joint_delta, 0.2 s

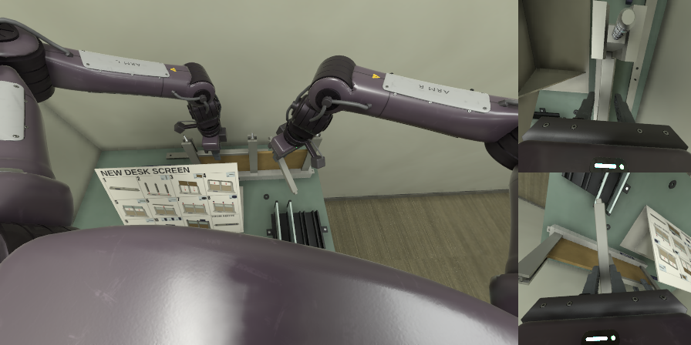R joints 88 24 -94 103 -71 -6 -58, 456 14 272, 11 24 -97, -71 69 9, 19. L joints 100 41 -126 95 -60 4 67, 488 237 183, 0 0 -100, 97 24 0, 36. Torso joints 940. Base. Camera 121 14 773, 47 9 -88, 19 -98 0

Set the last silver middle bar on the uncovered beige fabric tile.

R487503535451479530635481 B500500500
